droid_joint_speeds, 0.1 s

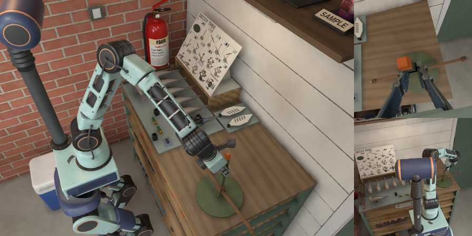R joints 6 23 -53 109 56 54 -91, 450 -323 204, 48 3 -88, 7 -100 0, 21. Torso joints 328. Base. Camera 35 -785 1092, 30 63 -72, 90 -43 0

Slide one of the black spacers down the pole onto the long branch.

[0.23, 0.30, 0.26, 0.20, 0.50, -0.22, -0.53, 1.00, 0.001, 0.000, 0.000, 0.00]
